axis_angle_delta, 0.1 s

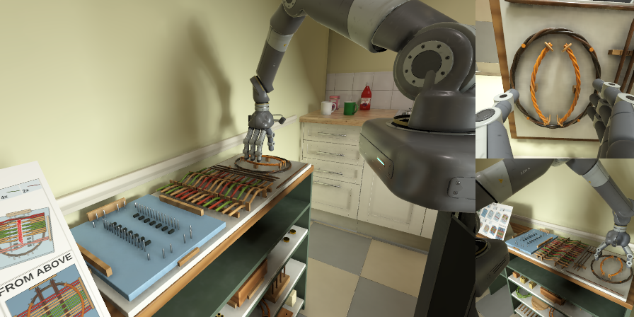R 430 -537 78, 0 0 -100, 40 92 0, 136, tips 0 -81 176, 30 79 178, 0 78 178, -30 78 178. Base. Camera 309 518 390, 20 -93 -31, -98 -20 -4

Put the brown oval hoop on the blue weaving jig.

position: 0.1 0.0 -2.1; rotation: -0.40 -0.91 0.00 0.2; gripper: 13.6; thumb: 0.0 0.0 -0.1; index: 0.0 -0.1 0.0; middle: 0.0 0.0 0.0; ring: 0.0 0.0 0.0
base: 0.0 0.0 0.0
